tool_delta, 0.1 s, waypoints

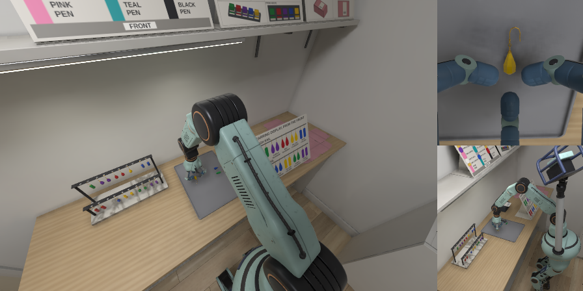R -135 699 479, 0 100 0, -100 0 3, 23, tips 0 -20 132, 17 10 133, -17 10 132. Base. Camera 739, 0 70 72, 100 0 0

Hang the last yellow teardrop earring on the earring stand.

R490506519500500500499t500500500i500500500m501500500 B500500500
